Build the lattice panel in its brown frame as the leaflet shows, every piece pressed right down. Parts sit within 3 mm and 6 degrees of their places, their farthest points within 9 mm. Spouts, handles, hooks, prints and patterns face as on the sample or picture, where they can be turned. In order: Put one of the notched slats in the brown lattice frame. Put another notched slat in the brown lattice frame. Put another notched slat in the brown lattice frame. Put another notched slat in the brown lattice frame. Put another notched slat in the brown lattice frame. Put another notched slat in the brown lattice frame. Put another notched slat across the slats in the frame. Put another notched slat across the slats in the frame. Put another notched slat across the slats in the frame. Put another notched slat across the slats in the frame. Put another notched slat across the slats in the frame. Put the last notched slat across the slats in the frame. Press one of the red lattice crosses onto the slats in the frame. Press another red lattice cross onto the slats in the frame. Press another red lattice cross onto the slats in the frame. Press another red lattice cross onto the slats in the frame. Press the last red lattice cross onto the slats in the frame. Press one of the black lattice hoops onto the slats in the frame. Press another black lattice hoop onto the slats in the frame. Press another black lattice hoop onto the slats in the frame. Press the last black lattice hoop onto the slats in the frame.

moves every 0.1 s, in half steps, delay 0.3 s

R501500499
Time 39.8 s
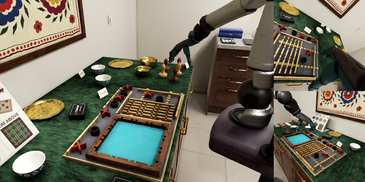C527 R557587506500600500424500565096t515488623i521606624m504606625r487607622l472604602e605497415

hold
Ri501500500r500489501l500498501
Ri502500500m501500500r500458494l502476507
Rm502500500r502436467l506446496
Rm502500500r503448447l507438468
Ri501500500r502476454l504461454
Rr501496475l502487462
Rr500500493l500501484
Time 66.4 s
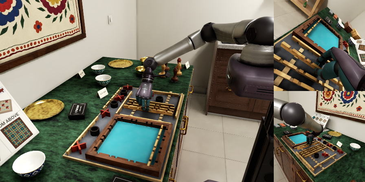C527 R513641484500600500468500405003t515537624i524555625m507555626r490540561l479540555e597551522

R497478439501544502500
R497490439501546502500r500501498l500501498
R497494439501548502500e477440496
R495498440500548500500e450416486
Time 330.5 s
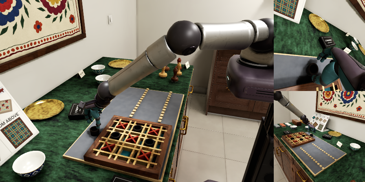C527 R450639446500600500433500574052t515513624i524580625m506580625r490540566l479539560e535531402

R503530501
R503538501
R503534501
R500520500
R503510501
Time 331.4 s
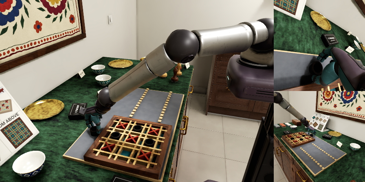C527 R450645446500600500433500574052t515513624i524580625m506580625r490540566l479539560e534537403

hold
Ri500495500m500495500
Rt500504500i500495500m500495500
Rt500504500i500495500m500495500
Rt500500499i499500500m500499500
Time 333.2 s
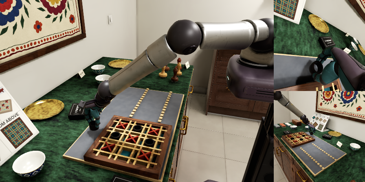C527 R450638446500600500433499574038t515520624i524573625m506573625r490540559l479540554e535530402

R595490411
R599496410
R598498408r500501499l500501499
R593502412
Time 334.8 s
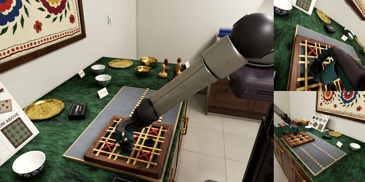C527 R488637409500600500433500574038t515520624i524573625m506573625r490542556l478542551e566522366

R506506498
R506512498
R504514499
R502518499
R503520501
R503526503
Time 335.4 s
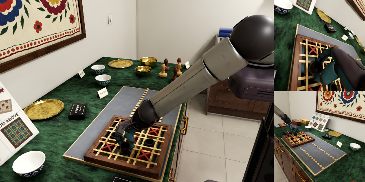C527 R488638408500600500433500574038t515520624i524573625m506573625r490542556l478542551e566523366

R503530501
R503526501
hold
R504510500
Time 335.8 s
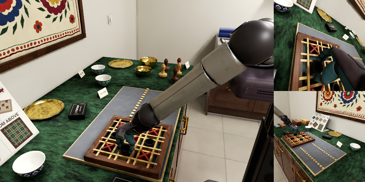C527 R488641408500600500433499574038t514520624i524573625m506573625r490542556l478542551e566526366

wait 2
R504504500t501510498i500495499m500495498
R504498500t500499500i500499500m500499500
R503494501t500498500i500502500m500502500
R503488501t500496500i500504500m500504500
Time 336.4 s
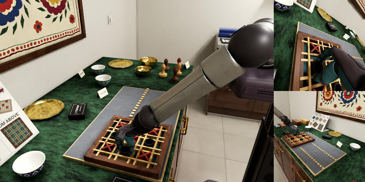C527 R488643408499600500433499574038t514520624i524573625m506573625r490542556l478542551e565528366

R503474501t500495500i500505500m500506500r500499502l500499501
R501462504t501496500i500505500r500497503l501498504
R501466502t501498500i500503500m500502500r500499506l500499503
Ri500501500r500499504l501498505
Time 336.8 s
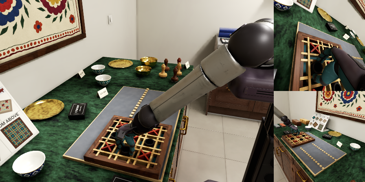C527 R488642408500600500433500574044t514517624i524576625m506576625r490542556l478542551e565527366

Rr500500503l500500503
Rr500500502l500500503
Rr500500502l500500502
Rr500500502
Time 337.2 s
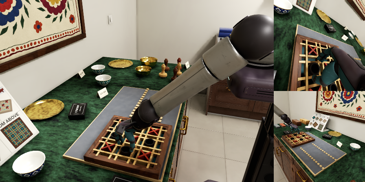C527 R488638408500600500433500574051t515514624i524580625m506580625r490540562l478540556e566523366

Rt500512500i500488500m500488500r500500503l501499502
R503500501
R503502501498500501500t500511500i500489500m500489500
Rt501509498i499495499m500495498r500500499
R503502503t500501500i500498500m500498500r500500501
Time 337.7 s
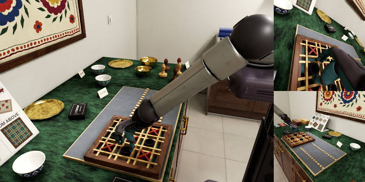C527 R488638408500600500433500574047t515516624i524577625m506578625r490540564l478540558e566523366

R503502501t500502499i499497499m500497499r500500501
R503506501t501515496i499491498m499491497r500500498l500500498
R501510502t500502500i500499500m500498500r500500499l500499500
R501516502t501511497i500495499m500495498r500500498l500500498
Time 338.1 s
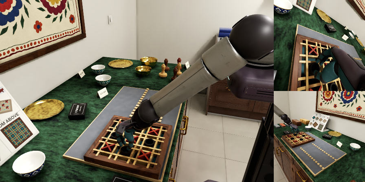C527 R488638408500600500433500574023t515528623i524566625m506566625r490540566l479539559e566523366

R503520501t499491503i501506502m500506503r500500502l500500501
R503524501
R504528500m500505502
R504528500t499492502i500506501m500504501
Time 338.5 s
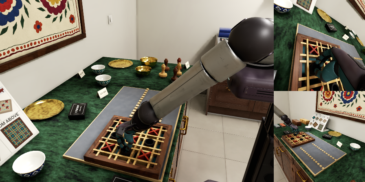C527 R488640408500600500433500574012t516535622i523562624m506562624r490540565l479539559e565524366

Rt499491502i501508502m501505502
R506518500t500491502i501510503m501506503
R506500500t500490502i501511503m501508503
R506486500t500489502i501513503m501509503
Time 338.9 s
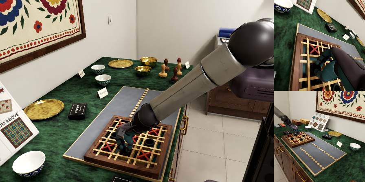C527 R488642409498600500433499574013t515533623i523560624m506562623r490540566l479539559e565527366

R506476500t500487502i502513503m501509503
R504474500i501503501
Rt500499500i500495499m500498500
R503490503t500505500m499496499
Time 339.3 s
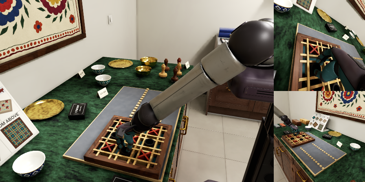C527 R488641409499600500433500574026t515528624i524570626m507569626r490540566l479539559e565526366

Rt500506499i499495499m499496499
hold
hold
R503478501t500488500i500512500m500512500
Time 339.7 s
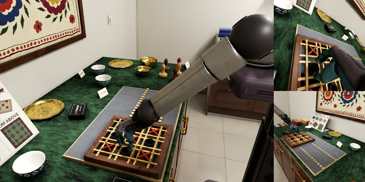C527 R488638408500600500433500574029t515524625i524568625m507568626r490540566l479539559e566523366

R503454501t500476500i500524500m500524500
R503424501t500466500i500534500m500532500
R503404503t500471498i500529498m500528499
R509390507i500517498
R521386518m500508499
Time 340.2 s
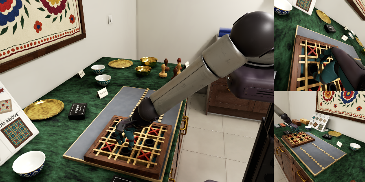C527 R488636408500600500433500574036t515522624i524572626m506573626r490540566l479539559e566520367

R548410538
R574438560500498500500t500499500
R592470577
R601486582
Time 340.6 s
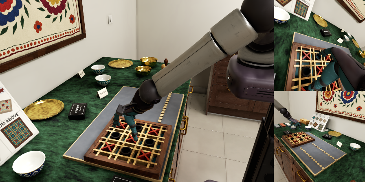C527 R489618409499600500433500574096t515489623i524606624m506605625r490540566l479539559e570506369

R603496583
R603498583
R598500579
R589500574
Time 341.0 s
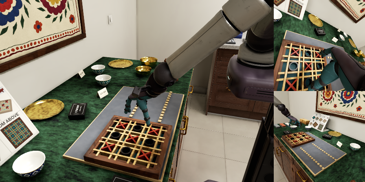C527 R502610420499600500432500574096t515488623i524606624m506606625r490540566l479539559e575494372

R574500562499498498500
R562498552
R546498538
R534498528
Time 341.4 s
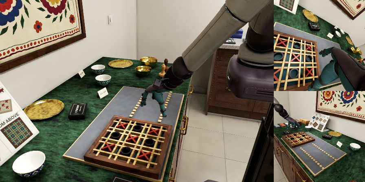C527 R517610432499600499432500574096t515488623i524606624m506606625r490540566l479539559e575488377

R521500516
hold
hold
hold
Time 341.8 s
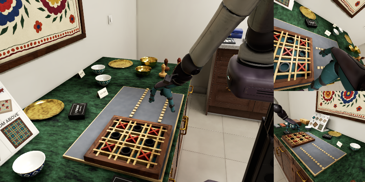C527 R527610441500600499432501573096t515488623i524606624m506606625r490540566l479539559e572485381

hold
hold
hold
hold
